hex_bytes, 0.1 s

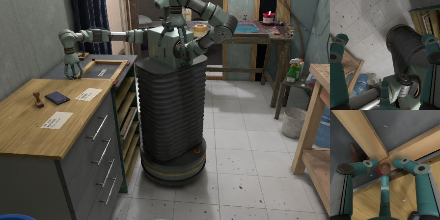R -567 640 1512, 1 100 -2, 39 -2 -92, 34, tips 0 -25 146, 22 13 146, -22 13 146. L 46 389 1294, 0 100 0, -99 0 16, 142, tips 0 82 147, 71 -41 147, -71 -41 147. Base. Camera 1599, -1 51 86, 100 2 0

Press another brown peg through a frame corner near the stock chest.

8037FD7EE800800800B398008008008008008008008008007FE7FC800800800800000800800800800800800800800800800800800
